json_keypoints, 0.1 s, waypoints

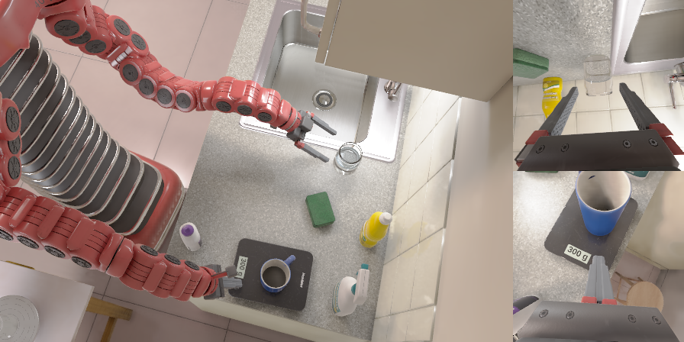R 743 -230 63, 43 27 -86, 53 -85 0, 0. L 831 238 96, 83 8 -56, -9 100 0, 80. Camera 843 -366 1355, -13 33 -94, 92 39 1
{"right": {"points": [692.3, -262.4, 166.8, 738.0, -221.9, 63.0, 748.7, -238.8, 63.0]}, "left": {"points": [732.1, 228.5, 162.6, 826.6, 287.4, 95.5, 835.8, 187.9, 95.5]}}

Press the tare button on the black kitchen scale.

{"right": {"points": [691.4, -262.5, 165.9, 737.5, -222.6, 62.1, 748.0, -239.7, 62.1]}, "left": {"points": [732.6, 228.3, 162.4, 826.8, 287.0, 94.6, 835.6, 187.4, 94.4]}}
